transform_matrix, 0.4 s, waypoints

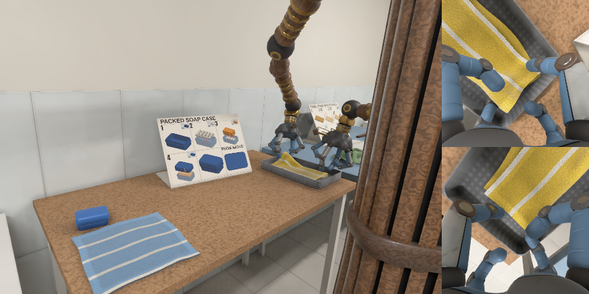R 545 99 878, -2 25 -97, 76 -63 -17, 61, tips 0 -39 177, 34 0 132, 0 42 179, -34 0 132. L 651 285 881, -42 11 -90, -70 59 40, 61, tips 0 39 177, 34 0 132, 0 -42 179, -34 0 132. Base. Camera -703 413 1292, 95 14 -27, 16 -99 4
right matrix: 0.652 0.758 -0.017 0.545 0.737 -0.629 0.248 0.099 0.177 -0.175 -0.969 0.878; gripper: 0.061; thumb: 0.000 -0.039 0.177; index: 0.034 0.000 0.132; middle: 0.000 0.042 0.179; ring: -0.034 0.000 0.132
left matrix: -0.571 -0.703 -0.424 0.651 -0.803 0.586 0.110 0.285 0.171 0.403 -0.899 0.881; gripper: 0.061; thumb: 0.000 0.039 0.177; index: 0.034 0.000 0.132; middle: 0.000 -0.042 0.179; ring: -0.034 0.000 0.132
base: 0.000 0.000 0.000

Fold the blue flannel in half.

right matrix: 0.653 0.757 -0.017 0.544 0.737 -0.629 0.248 0.096 0.177 -0.175 -0.969 0.917; middle: 0.000 0.041 0.179; ring: -0.035 0.000 0.132
left matrix: -0.602 -0.747 -0.281 0.683 -0.783 0.621 0.028 0.267 0.154 0.237 -0.959 0.902; gripper: 0.062; middle: 0.000 -0.043 0.178
